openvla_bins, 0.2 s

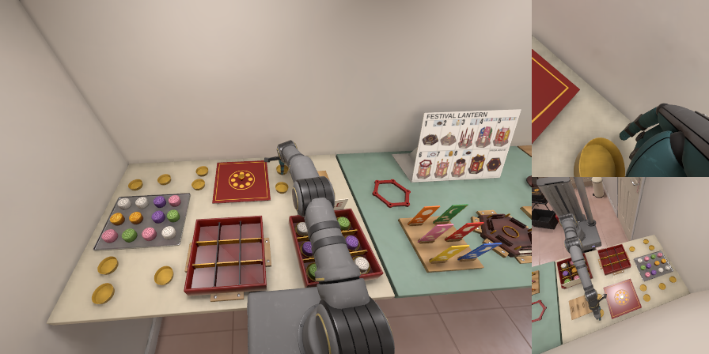R 78 -50 996, 0 67 74, 11 -74 67, 47, tips 13 -2 104, 13 80 105, 5 37 62. Base. Head -5 48. Camera 733, 0 -67 -74

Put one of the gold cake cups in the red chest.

128 132 132 128 128 128 149 128 128 128 128 128 128 128 128 128 128 128 128 128 128
